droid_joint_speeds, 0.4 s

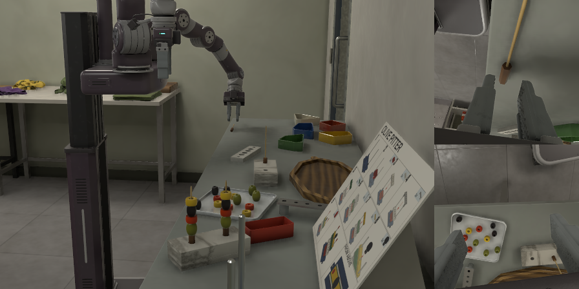R joints 62 0 8 130 0 42 -62, 183 -420 1201, 0 0 -100, 0 100 0, 94. L joints 43 72 31 35 -157 -72 27, 413 409 912, -7 -57 -82, 99 -13 0, 28. Torso joints 869. Base. Camera 310 -1877 1347, 1 97 -24, 100 -1 0

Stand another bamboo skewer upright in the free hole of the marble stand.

[0.00, 0.00, 0.00, 0.00, 0.00, 0.00, 0.00, 0.00, -0.04, 0.10, 0.06, -0.01, 0.06, 0.15, -0.05, 0.71, 0.000, 0.000, 0.000, 0.000]
